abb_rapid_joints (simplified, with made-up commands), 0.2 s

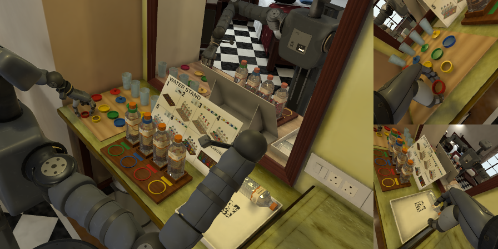R joints 97 86 -64 87 109 -92 -28, 442 -501 312, 0 0 -100, 82 57 0, 24, tips 15 20 124, 15 74 126, 6 44 74, -10 40 66, -22 39 60. L joints 50 88 -70 120 67 -38 19, 449 360 22, 0 1 -100, -94 35 0, 39, tips 15 -20 125, 24 -73 126, 6 -74 125, -10 -40 66, -22 -39 60. Torso joints 642. Base. Camera -126 -820 966, 59 53 -62, 71 -70 7
T_ROB_R: MoveAbsJ [97.4,86.4,-63.7,86.9,108.6,-92.0,-28.2], v10, fine, tool0;
T_ROB_R: g_MoveTo 23.5;
T_ROB_R: Set_thumb [14.7,20.1,124.2];
T_ROB_R: Set_index [15.1,73.6,125.6];
T_ROB_R: Set_middle [6.2,43.8,74.1];
T_ROB_R: Set_ring [-10.2,40.0,65.8];
T_ROB_R: Set_little [-21.7,38.7,59.8];
T_ROB_L: MoveAbsJ [50.3,88.1,-69.8,119.7,66.7,-38.3,19.4], v10, fine, tool0;
T_ROB_L: g_MoveTo 38.5;
T_ROB_L: Set_thumb [15.2,-19.7,124.5];
T_ROB_L: Set_index [24.1,-72.9,126.0];
T_ROB_L: Set_middle [6.5,-73.7,125.4];
T_ROB_L: Set_ring [-9.8,-40.1,66.1];
T_ROB_L: Set_little [-21.5,-38.6,59.9];
Set_torso [641.7];
Set_base [0.0,0.0,0.0];

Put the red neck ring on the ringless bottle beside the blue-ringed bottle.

T_ROB_R: Set_thumb [14.7,20.2,124.2];
T_ROB_R: Set_index [14.9,73.4,124.8];
T_ROB_R: Set_middle [6.2,43.8,73.6];
T_ROB_R: Set_ring [-10.3,40.0,65.8];
T_ROB_R: Set_little [-21.4,38.6,59.9];
T_ROB_L: g_MoveTo 21.3;
T_ROB_L: Set_thumb [15.2,-23.0,124.5];
T_ROB_L: Set_index [24.1,-69.2,125.9];
T_ROB_L: Set_middle [6.5,-69.9,125.4];
T_ROB_L: Set_ring [-9.8,-40.2,65.5];
T_ROB_L: Set_little [-21.3,-38.6,59.9];
Set_base [-0.1,0.0,0.0];
